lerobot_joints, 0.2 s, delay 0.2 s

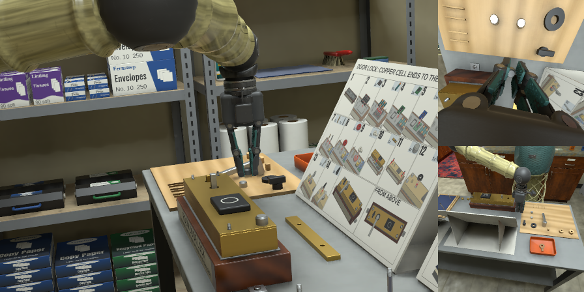R joints 98 31 76 105 -86 -78 -11, 706 -14 78, 1 0 -100, 100 -9 1, 14. Torso joints 643. Camera 510 -1206 381, 12 97 -21, 99 -14 -8
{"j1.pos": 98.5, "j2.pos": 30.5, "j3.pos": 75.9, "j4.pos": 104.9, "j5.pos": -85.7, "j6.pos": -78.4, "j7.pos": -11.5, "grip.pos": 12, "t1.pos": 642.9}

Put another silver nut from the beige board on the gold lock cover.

{"j1.pos": 101.0, "j2.pos": 39.6, "j3.pos": 77.5, "j4.pos": 110.5, "j5.pos": -83.8, "j6.pos": -81.7, "j7.pos": -38.6, "grip.pos": 8, "t1.pos": 642.3}
